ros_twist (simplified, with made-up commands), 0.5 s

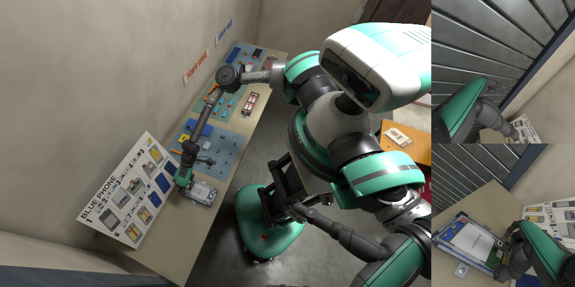R 515 -59 46, 0 0 -100, 57 82 0, 40, tips 15 9 115, 15 85 116, 6 43 74, -10 41 65, -22 39 60. L 332 321 686, 73 -55 -40, -61 -79 -3, 96, tips 15 12 123, 21 -106 124, 4 -106 125, -13 -107 122, -28 -104 102. Base. Camera 431 342 1000, -8 -55 -83, -98 17 -2

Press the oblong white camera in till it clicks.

right_twist: {linear: {x: -0.017, y: -0.023, z: -0.004}, angular: {x: -0.12, y: 0.08, z: 0.01}}
right_gripper: {position: 0.040}
right_thumb: {thumb_x: 0.000, thumb_y: 0.000, thumb_z: 0.000}
right_index: {index_x: 0.000, index_y: 0.000, index_z: 0.000}
right_middle: {middle_x: 0.000, middle_y: 0.000, middle_z: 0.000}
right_ring: {ring_x: 0.000, ring_y: 0.000, ring_z: 0.000}
right_little: {little_x: 0.000, little_y: 0.000, little_z: 0.000}
left_twist: {linear: {x: 0.000, y: 0.000, z: 0.000}, angular: {x: 0.00, y: 0.00, z: 0.00}}
left_gripper: {position: 0.096}
left_thumb: {thumb_x: 0.000, thumb_y: 0.000, thumb_z: 0.000}
left_index: {index_x: 0.000, index_y: 0.000, index_z: 0.000}
left_middle: {middle_x: 0.000, middle_y: 0.000, middle_z: 0.000}
left_ring: {ring_x: 0.000, ring_y: 0.000, ring_z: 0.000}
left_little: {little_x: 0.000, little_y: 0.000, little_z: 0.000}
cmd_vel: {linear: {x: 0.000, y: 0.000}, angular: {z: 0.000}}
